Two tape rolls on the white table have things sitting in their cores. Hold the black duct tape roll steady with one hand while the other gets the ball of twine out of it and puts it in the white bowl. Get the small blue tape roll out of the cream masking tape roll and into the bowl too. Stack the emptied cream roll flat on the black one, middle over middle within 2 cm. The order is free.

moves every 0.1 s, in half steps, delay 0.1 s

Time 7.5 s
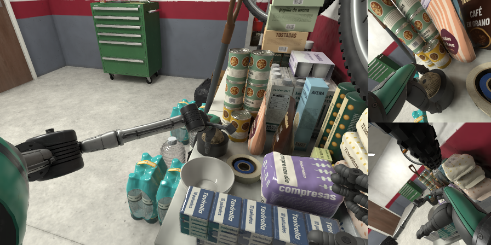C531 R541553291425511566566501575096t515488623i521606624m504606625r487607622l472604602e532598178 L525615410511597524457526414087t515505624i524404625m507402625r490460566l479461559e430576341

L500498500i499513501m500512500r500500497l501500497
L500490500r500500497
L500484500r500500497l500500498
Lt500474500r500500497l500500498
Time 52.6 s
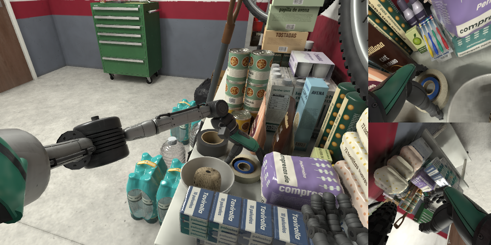C531 R547549293511479597503598521073t515503625i521591626m504591625r488591622l473593608e545586178 L547624381499599489400500509096t515518621i521390622m504393625r488394621l472397603e456569343

Lt500484504i500503500m500496498
Lt500479505i500505501m500498498r500497500
L501500498t500483504i500509503m500502500r500502501
L501492498i499511504m500505501r500505501
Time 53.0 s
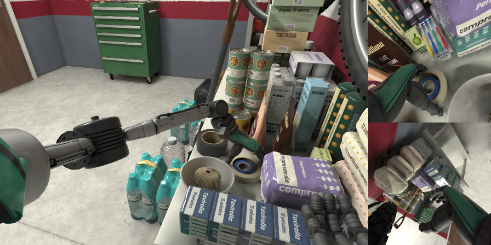C531 R547549293512479597503598521073t515503625i521591626m504591625r488591622l473593608e545586178 L547624381499599489400500509096t515511623i521388621m504390623r487393621l472396603e456569343

L500482500
L499466502t499488503r501504501
L497454500m500503501
L495444503
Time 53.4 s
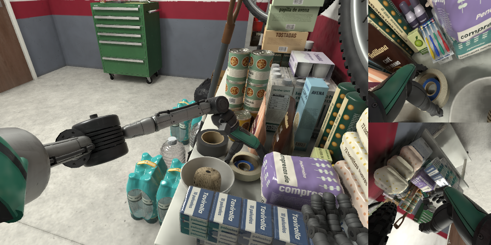C531 R547549293512479597503598521073t515503625i521591626m504591625r488591622l473593608e545586178 L547619381499599489400500509096t515513622i521390622m504392623r487395622l472396603e455568344

L489442506
L481436510
L477434512
L484454510
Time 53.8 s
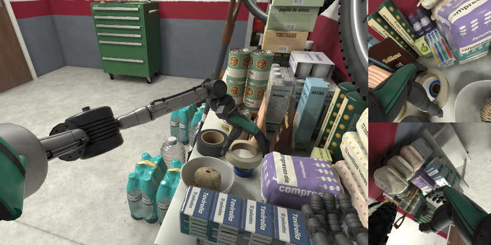C531 R547549293511479597503598521073t515503625i521591626m504591625r488591622l473593608e545586178 L544607382499599490400500508096t515514622i521390622m504392624r487395622l472396603e452565346

L493482505
hold
hold
L486498519500492500500
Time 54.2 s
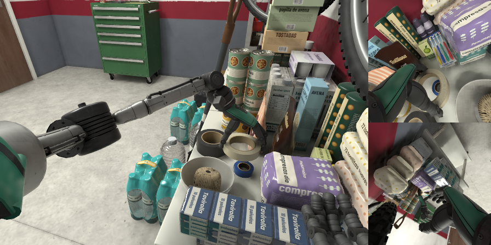C531 R547549293512479597503598521073t515503625i521591626m504591625r488591622l473593608e545586178 L543603383499599489400500508096t515514622i521390622m504392624r487395622l472396603e450563347

L469498542500484500500
L455500564500476500500
L449500577500472500500
L445498582501472498500
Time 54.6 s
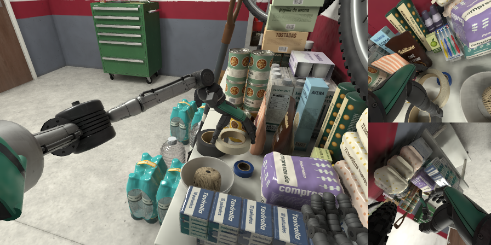C531 R547549293511479597503598521073t515503625i521591626m504591625r488591622l473593608e545586178 L536603393500599489400500496096t515514622i521390622m504392624r487395622l472396603e447562348

L445498582501472498500
L454508568500476500500e490486505
L464518554500480500500e497490503
L478528531502488501500
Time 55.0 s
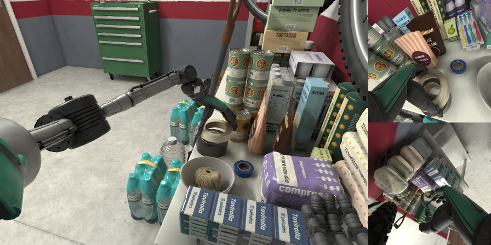C531 R547549293512479597503598521073t515503625i521591626m504591625r488591622l473593608e545586178 L526605408503599489403500477096t515514622i521390622m504392624r487395622l472396603e445560349

L491532513t500487503
L497524503
hold
hold
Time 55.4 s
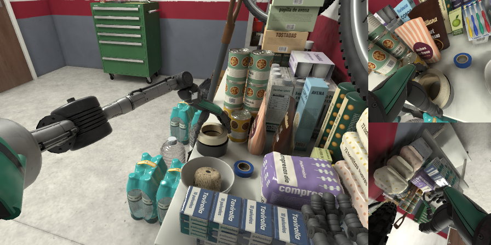C531 R547549293512479597503598521073t515503625i521591626m504591625r488591622l473593608e545586178 L524610411503599490403500474096t515514622i521390622m504392624r487395622l472396603e445560348

hold
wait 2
L500500500
L500502500
L500506500
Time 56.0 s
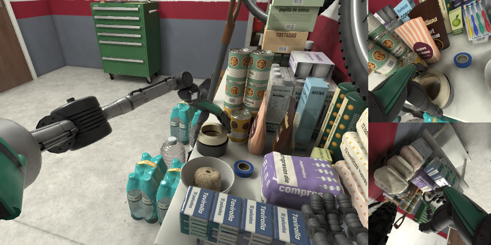C531 R547549293512479597503598521073t515503625i521591626m504591625r488591622l473593608e545586178 L524610412503599490403500474096t515514622i521390622m504392624r487395622l472396603e445561348

L500508500
L501508498
L501506498
L500498500
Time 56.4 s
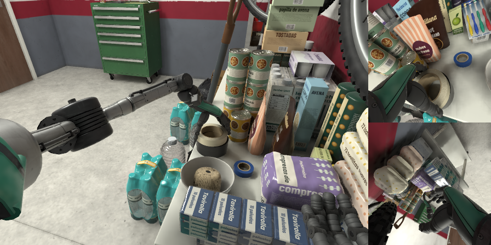C531 R547549293512479597503598521073t515503625i521591626m504591625r488591622l473593608e545586178 L524612412503599490403500474096t515514622i521390622m504392624r487395622l472396603e446561348

hold
hold
hold
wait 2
Lt500489503i499509503
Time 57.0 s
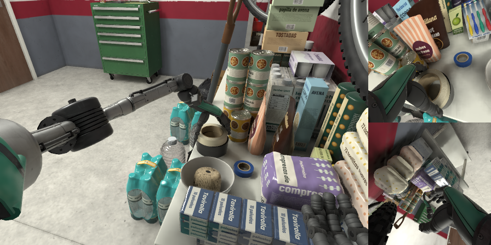C531 R547549293512479597503598521073t515503625i521591626m504591625r488591622l473593608e545586178 L524612412503599490403500474096t515514622i521390622m504392624r487395622l472396603e446561348

Lt500495501i500504501m500501500r500501500
Lt500501500i500499500m500499500r500499500
Li500499499m500499499l500499499
Lt500501500i500499499m500498499r500498499l500498499
Lt500501500i500498499m500497498r500497499l500497498
Lt500502499i500496497m500496497r500496498l500497498
Lt500509495i500491494m500490494r500490495l500491494
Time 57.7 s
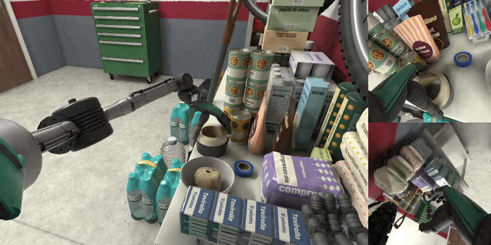C531 R547549293511479597503598521073t515503625i521591626m504591625r488591622l473593608e545586178 L524612412503599490403500474096t515517621i521387620m504389622r487392621l472396602e446561348

Lt499511493i500490493m500489493r500489493
Lt498507495i500494496m500493496
Lt498501498i500499499m500498499l500495496
Lt501499500i500503502m500502502l500496496
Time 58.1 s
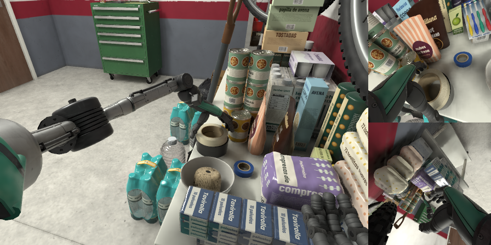C531 R547549293512479597503598521073t515503625i521591626m504591625r488591622l473593608e545586178 L524612412503599490403500474096t514526615i521378614m504379616r487381614l472388597e446561348

Lt502499500i500504503l499496497
L498492499i500503502
L498482499
L500466500
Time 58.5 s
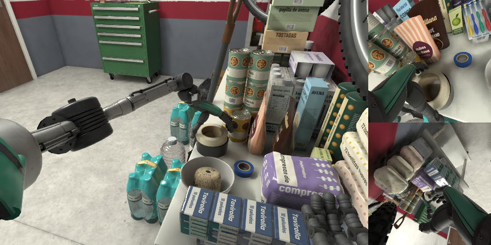C531 R547549293512479597503598521073t515503625i521591626m504591625r488591622l473593608e545586178 L524611412503599490403500474096t515525616i521382616m504381618r487381614l472385594e446561348

L500450500l500499499
L500440500
L498436499
L498452499
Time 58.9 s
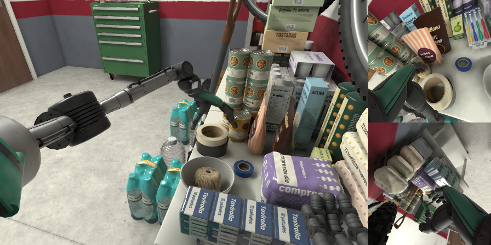C531 R547549293511479597503598521073t515503625i521591626m504591625r488591622l473593608e545586178 L524601412503599490403500474096t515525616i521382616m504381618r487381614l472385594e445558349

L498478499
L500496500
hold
hold
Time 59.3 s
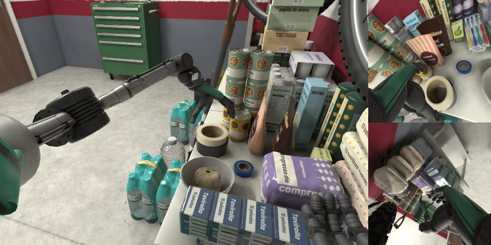C531 R547549293512479597503598521073t515503625i521591626m504591625r488591622l473593608e545586178 L524596412503599490403500474096t515525616i521382616m504381618r487381614l472385594e444556350

Lt500499501i500501501m500503501
Lt500497503i498504503m500520501r500514504l500501501
Lt501493505i496508505m501559488r500551499l502528512
Lt502490506i495511506m502565468r502571476l505562503
Lt501490505m502550458r503561453l507571473
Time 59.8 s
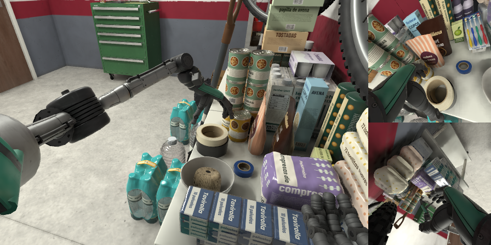C531 R547549293512479597503598521073t515503625i521591626m504591625r488591622l473593608e545586178 L524596412503599490403500474096t516521619i518387620m504422615r487415617l473401604e444556350

Lt499493503m502521468r503529455l505547456
Li499502501l503515465
Lm500501495l500501484
Lm500500498r500500498
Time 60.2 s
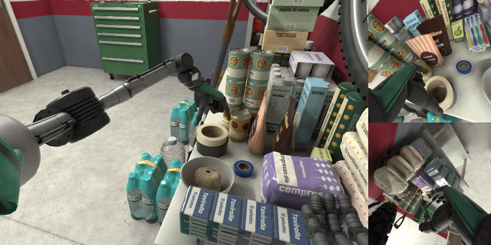C531 R547549293512479597503598521073t515503625i521591626m504591625r488591622l473593608e545586178 L524596412503599490403500474072t515512623i516394623m506456576r490460568l478462564e444556350

Lt500499500i500502500r500500498l501500497
L510506485496498499500t500494501i500507502
L524514463490494496500t500489501i500509501
L541524440486490495500t500494502i500511502m500500499l500499499
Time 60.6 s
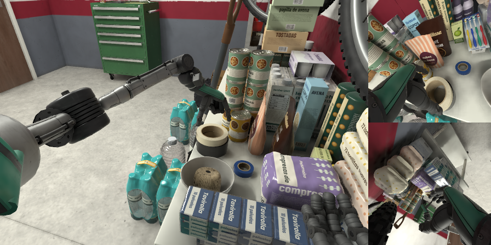C531 R547549293511479597503598521073t515503625i521591626m504591625r488591622l473593608e545586178 L525597409503599488404500473066t515509624i515398625m506456574r490460566l479461560e444557350

L553530427484488494500t499500500i500502500m500501500
L557534420482488493500t500499500i500501500m500501500
L555534421480488493500t500492501i500505501m500500499r500500499e495522493
L546528432484490494500t500501500i500501500m500499500r501500500e500516494
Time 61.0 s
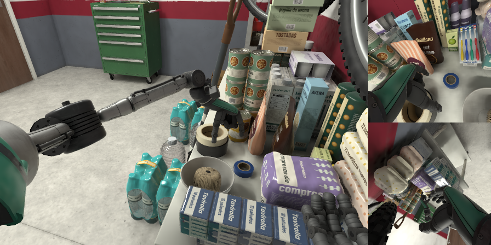C531 R547549293512479597503598521073t515503625i521591626m504591625r488591622l473593608e545586178 L536603394509597477406501465058t515504625i515404625m506457574r490460566l479461559e442562348

L535520448488494495500t500500499
L521510470493496496500t500498500i500503500m500499500
L508506488t500502500i500499500m500501500r499500500
Lt499500500i499500500m500501500r499500500
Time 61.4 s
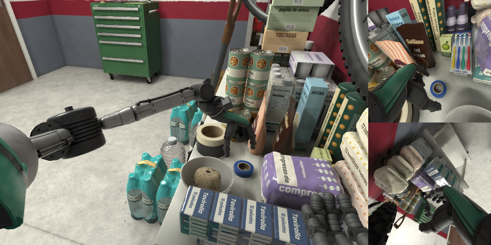C531 R547549293511479597503598521073t515503625i521591626m504591625r488591622l473593608e545586178 L543607385513594470408500460054t515501625i515408626m506456574r491460566l479461559e442565347

Lt500495500i500504500m500501500r499500499
Lt500487501i500512501m500500497r500500497l500500497
Lt500502499i500498499m500500499r500500499l501500500
L501506498t500504499i500494499m500500501r500500501l500501501
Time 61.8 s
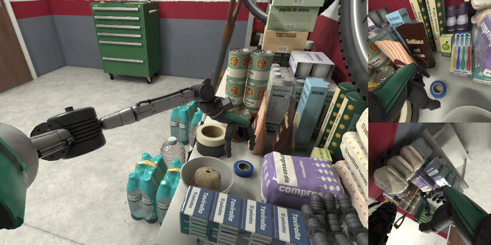C531 R547549293512479597503598521073t515503625i521591626m504591625r488591622l473593608e545586178 L543607385513594470408500461044t515495626i515414626m506457572r490460564l478460558e442565347

L512528492l500500502
L519550487499502502500l500500501
L519558487
L514554491
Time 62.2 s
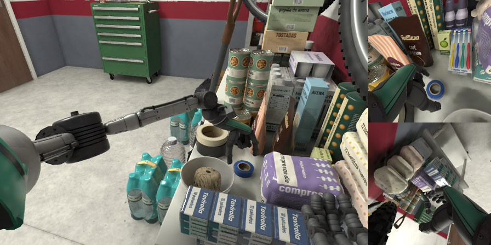C531 R547549293512479597503598521073t515503625i521591626m504591625r488591622l473593608e545586178 L546614383512594469408499461054t515501624i515406625m506457574r490460566l478461560e445567346

L505548494
L501538498
L500518500
hold
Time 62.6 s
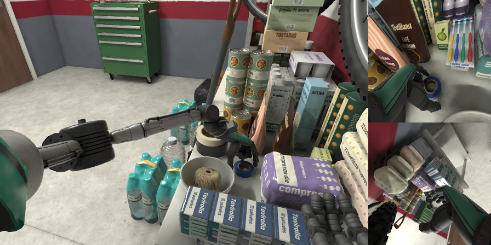C531 R547549293512479597503598521073t515503625i521591626m504591625r488591622l473593608e545586178 L547624382512594469408499461054t515501624i515406625m506457574r490460566l479461560e448571343

L500498500
Lt500496500i500505500
Lt500490500i500511500
Lt500488500i500513500
Lt500488500i500513500
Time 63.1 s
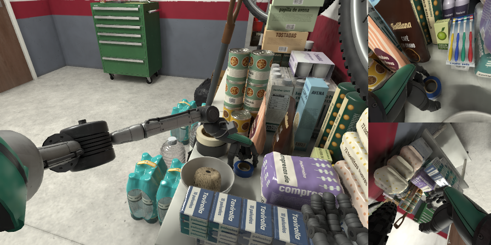C531 R547549293511479597503598521073t515503625i521591626m504591625r488591622l473593608e545586178 L547624382512594469408500461048t515497624i515411625m506457574r490460566l479461560e448571343

Lt500489500i500505500
Lt500498500
Lt501493500i501509500m500500498r500500498l500500498
Lt501489499i501515499m500500497r500500497l501500497
